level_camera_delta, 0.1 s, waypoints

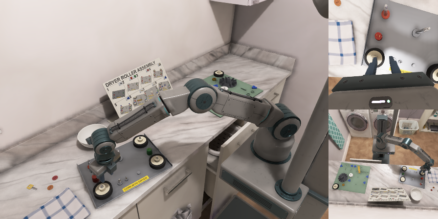R -258 736 579, -17 98 14, 60 -1 80, 34. Base. Camera 821, -2 59 81, 100 4 0

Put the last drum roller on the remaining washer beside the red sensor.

R533495549499498501500 B501500500
